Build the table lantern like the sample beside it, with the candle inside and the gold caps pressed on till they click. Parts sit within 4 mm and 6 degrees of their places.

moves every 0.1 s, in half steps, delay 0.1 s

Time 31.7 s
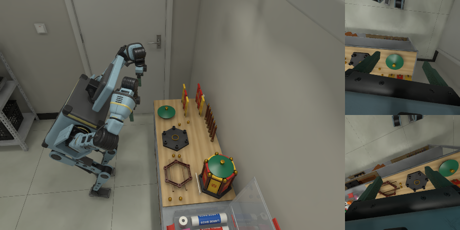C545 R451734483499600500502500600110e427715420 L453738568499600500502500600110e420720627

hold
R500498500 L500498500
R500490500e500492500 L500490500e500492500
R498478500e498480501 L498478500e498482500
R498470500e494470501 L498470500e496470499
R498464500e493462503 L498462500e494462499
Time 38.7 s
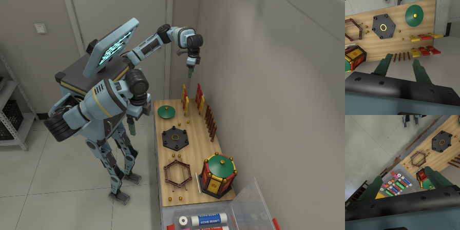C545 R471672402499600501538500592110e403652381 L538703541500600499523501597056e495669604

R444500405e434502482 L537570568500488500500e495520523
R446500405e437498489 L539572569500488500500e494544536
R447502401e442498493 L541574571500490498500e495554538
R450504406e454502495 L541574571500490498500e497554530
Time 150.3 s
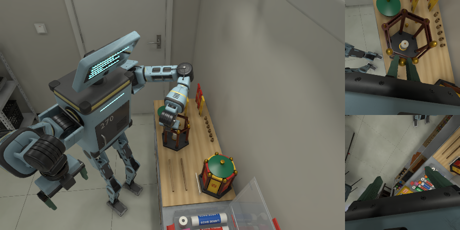C545 R426672332499600501555500584110e363652360 L507756480512587548597500476020e526686522

L469498581502462500500
L470512577502464500500
L473522572500470500500
L474528566500476500500
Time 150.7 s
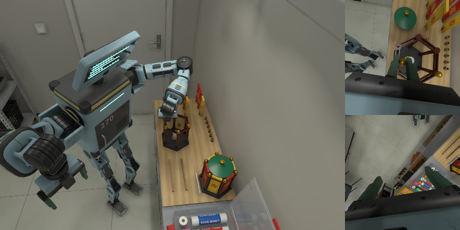C545 R426672333499600500555500584110e363652360 L501756497498587550600500503020e526686539

L479528553500484502500
L487522536
L493512519500500500500
hold
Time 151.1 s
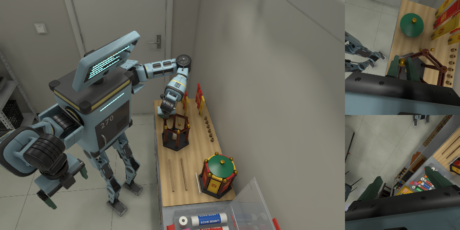C545 R425672333499600500555500584110e363652360 L497761508493587549599501513020e525690551

hold
hold
L500504500
L500508500502500500500
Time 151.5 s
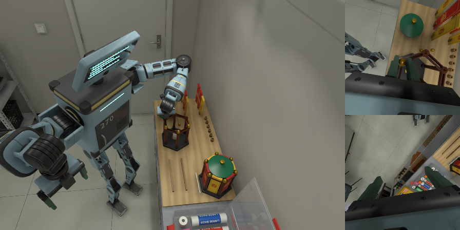C545 R425672333499600500555500584110e363652360 L497761508494587549599500512020e524690551

L500514500
L500518500
L500520500e501502494
L502518500
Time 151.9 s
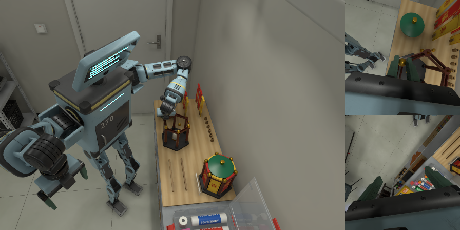C545 R426672333499600500555500584110e363652360 L497764508493586550599501512020e525692550

L502518500
L500522500
L500530500
L500536502498500500500
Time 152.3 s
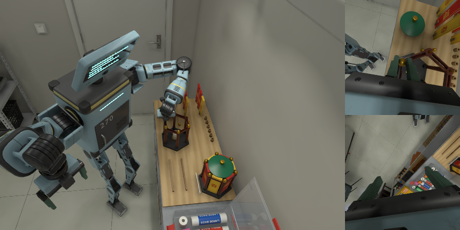C545 R425672332499600500555500584110e363652360 L497768508494586551599500512020e525693548

L501528502
hold
hold
hold
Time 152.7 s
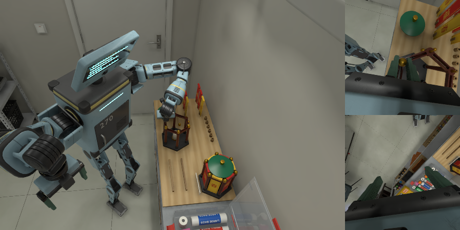C545 R425672332499600501555500584110e363652360 L497768507494586552599500512019e526693547

L501516504
L501506504
L501500504
L501494502
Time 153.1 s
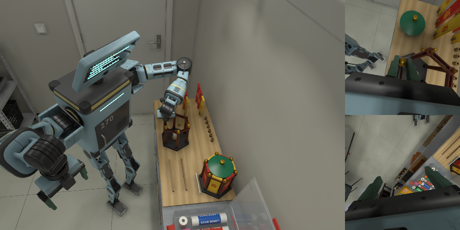C545 R426672332499600500555500584110e363652360 L497768508494586551599500512019e525693548

L500492500
hold
hold
hold
L500504500
